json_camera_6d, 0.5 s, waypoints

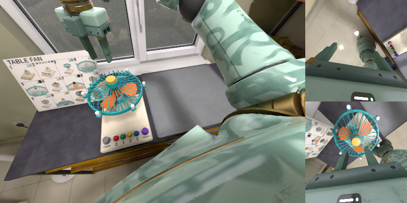R -171 -149 336, -1 57 82, 96 24 -16, 48. L -474 191 74, 1 58 82, 64 -63 44, 110. Base. Head -34 55. Camera 556, 0 -58 -82
{"right": {"position": [-0.171, -0.149, 0.336], "rotation": [0.284, -0.785, 0.550, 0.959, 0.236, -0.158], "gripper": 0.048}, "left": {"position": [-0.474, 0.191, 0.074], "rotation": [-0.768, -0.521, 0.373, 0.641, -0.629, 0.440], "gripper": 0.110}, "base": [0.000, 0.000, 0.000], "head": [-0.588, 0.956]}

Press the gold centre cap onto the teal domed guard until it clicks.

{"done": true}
